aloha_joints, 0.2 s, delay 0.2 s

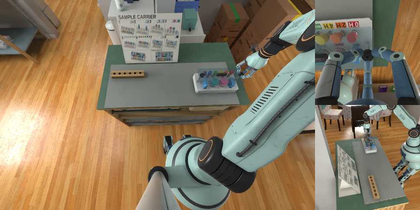R joints 38 34 86 6 53 83, 431 -346 945, 0 -1 -100, -56 -83 0, 20, tips 0 -18 145, 16 9 145, -15 10 145. Torso joints 270. Base. Camera 29 207 1493, 36 -2 -93, -4 -100 0
[0.661, 0.600, 1.499, 0.104, 0.928, 1.443, 0.14, 0.000, -0.018, 0.145, 0.016, 0.009, 0.145, -0.015, 0.010, 0.145, 0.270, 0.000, 0.000, 0.000]

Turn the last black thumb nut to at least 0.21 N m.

[0.659, 0.601, 1.492, 0.098, 0.935, 1.765, 0.04, 0.000, 0.007, 0.129, -0.017, -0.008, 0.120, 0.015, -0.009, 0.120, 0.270, 0.000, 0.000, 0.000]
